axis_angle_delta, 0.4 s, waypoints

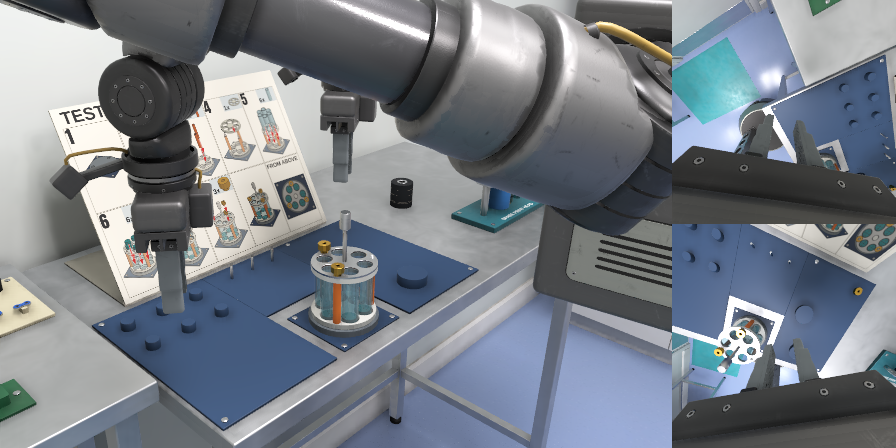R 481 -29 167, 0 0 -100, 42 -91 0, 27. L 451 331 145, 0 0 -100, 67 -74 0, 29. Base. Camera -13 726 492, 51 -76 -42, -83 -56 1

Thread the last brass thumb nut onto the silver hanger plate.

right position: 6.1 -9.9 -6.6; rotation: 0.00 0.00 1.00 26.4; gripper: 3.0
left position: 0.0 0.0 0.0
base: 0.0 0.0 0.0
